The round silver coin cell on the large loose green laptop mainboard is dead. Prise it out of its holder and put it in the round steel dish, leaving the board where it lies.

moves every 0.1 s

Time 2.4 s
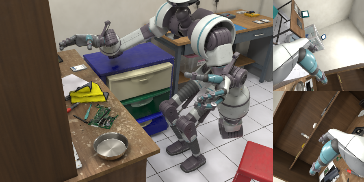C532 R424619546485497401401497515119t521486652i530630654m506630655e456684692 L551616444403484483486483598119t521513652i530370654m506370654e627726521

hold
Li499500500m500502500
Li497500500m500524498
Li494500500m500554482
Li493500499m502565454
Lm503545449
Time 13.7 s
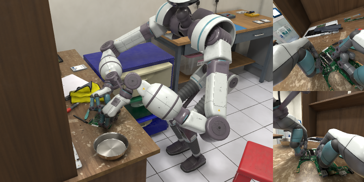C532 R453698511504566425432447449000t530554600i527555652m509554594e451680679 L466701496483598507557504582005t524460633i526424635m508446593e591698483

Ri500493497 L500501500
Lt500502502
R500505499 L499501500
Ri501493497 L499502500
Ri501492496 L499503500
Ri501493496
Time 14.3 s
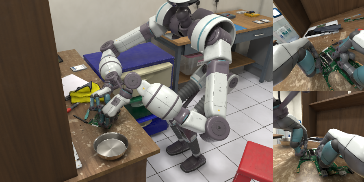C532 R453698511504566425432447449000t530554600i527555652m509554594e451680679 L466701496483598506557504582004t524460633i526424635m508446593e591698483

Ri501494497 L500504500
hold
R501504500
Ri501493497
Ri501492496 Lt500503502
hold
R501505499i501491496
Ri502491496 Lt499504502
R501504499i502491496
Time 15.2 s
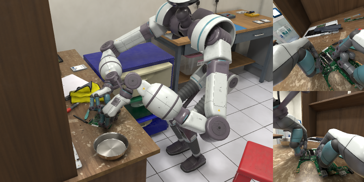C532 R453698511504566425432447449000t530555600i528554651m509554594e451680679 L466701496483598506557504582005t524460633i526424635m508446593e591698483

hold
Ri501489495 L499503500t500498501i500503501
R502504499i500491495 Lt501496501i501504501
R501505499 L499502500i501505500
Ri501493496 Lt501500500i500501499
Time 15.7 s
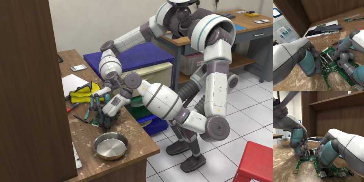C532 R453698511504566425432447449000t530554600i527552650m509554594e451680679 L466701496483598506557504582003t523459634i527425637m508446593e591698483

L499502500t501498498i500503497m500500498
Li500504497m500501496
R501504499i501493497 Lt501497499
Lm500500496
Lm500500496
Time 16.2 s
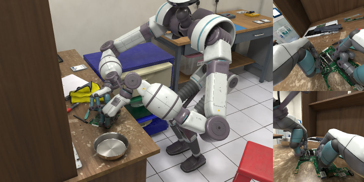C532 R453698511504566425432447449000t530554600i527552650m509554594e451680679 L466701497483598507557504582003t523459633i527425635m508446588e591698483

hold
Lm500500496
hold
hold
Ri501494497 Lm500499498
L499500500
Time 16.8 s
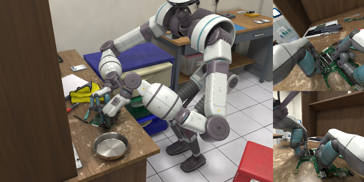C532 R453698511504566425432447449000t530554600i527552650m509554594e451680679 L466701497483598507557504582003t523459633i527425635m508446582e591698483

L499499500
Ri501495497
L500498499
hold
L500497500
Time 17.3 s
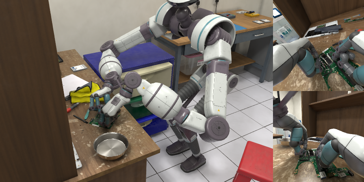C532 R453698511504566425432447449000t530555600i527551649m509554594e451680679 L466700496483598506557504582004t524459633i527426635m508445582e591698483

Ri501495498 L499497500
Ri501495498 L499494500
L500493499
Ri501495497 L500490499
R501504499 L500488499
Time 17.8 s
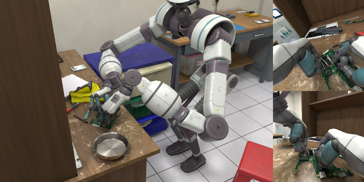C532 R453698511504566425432447449000t530555600i529550649m509554594e451680679 L466696496483598506557504582004t524459633i527426635m508445582e589697483

Ri501494497 L500490500
Ri500496498
Ri500495498
hold
R500503499
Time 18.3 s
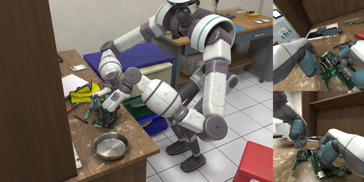C532 R453699511504566425432447449000t530554600i531549649m509554594e451681679 L466695496483598506557504582004t524459633i527426635m508445582e588696482

R500503500
R500502500i498494497 L500499500
R500498500i497497498 L500493499
R500492500 L500485496
R499486502i499498498e493488501 L502479487
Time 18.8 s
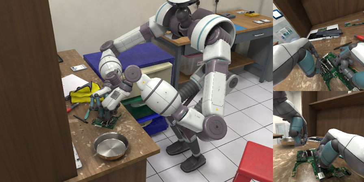C532 R453697511505567425432447449000t530554600i528548649m509554594e451680679 L466691495483598507557504582004t524459633i527426635m508445582e587695482

R500478504i498505503e491483502 L504477477
R500475508i498510505e491481506 L507483465
R499474511i498508503e492481510 L508491457
R498475515e493481514 L509498452
R498476517e494482516 L509501452
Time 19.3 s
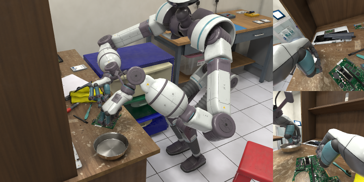C532 R453685516504566425432447449000t530554600i526559653m509554594e447671683 L470685476484598507557504582004t524460633i527426635m508445582e593689476

R497479520i500501500e496483519 L510504452
R497480521e497483520 L510505453
R498483520e498485520 L509505457
R498488518e499488517 L507505465
R499491513e500491513 L505504474
